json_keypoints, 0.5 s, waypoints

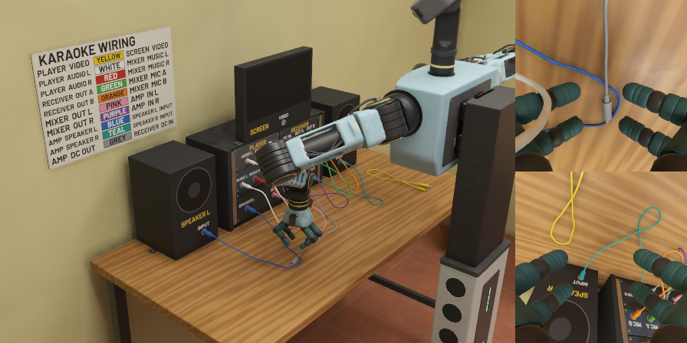R 365 -382 224, 22 9 -97, -37 93 0, 57, tips 19 -37 119, 19 36 119, -19 37 119, -19 -37 119. L 343 219 37, 0 2 -100, -97 -24 0, 33, tips 19 25 109, 19 -24 109, -19 -24 109, -19 24 109. Base. Camera -654 1480 1015, 61 -67 -41, -74 -67 -1
{"right": {"points": [338.3, -393.1, 340.2, 379.0, -417.6, 223.5, 350.8, -346.4, 223.9], "thumb": [18.5, -36.6, 118.6], "index": [18.6, 36.2, 118.8], "middle": [-18.6, 36.8, 119.0], "ring": [-18.6, -36.7, 119.1]}, "left": {"points": [342.8, 216.5, 157.1, 316.9, 212.4, 37.0, 368.4, 225.1, 37.2], "thumb": [18.6, 24.9, 109.3], "index": [18.6, -24.4, 109.5], "middle": [-18.6, -24.4, 109.0], "ring": [-18.6, 24.5, 109.4]}, "base": [0.0, 0.0, 0.000]}

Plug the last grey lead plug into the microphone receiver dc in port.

{"right": {"points": [261.5, -504.6, 309.2, 312.4, -519.5, 194.8, 273.7, -452.6, 195.0], "thumb": [18.5, -36.6, 118.5], "index": [18.6, 36.5, 118.9], "middle": [-18.6, 37.2, 119.0], "ring": [-18.6, -36.2, 118.9]}, "left": {"points": [340.8, 212.8, 135.9, 315.9, 204.8, 15.8, 366.2, 221.4, 16.0], "thumb": [18.6, 25.0, 109.4], "index": [18.6, -24.7, 109.6], "middle": [-18.6, -24.8, 109.1], "ring": [-18.6, 25.2, 109.0]}, "base": [0.2, 0.0, 0.000]}
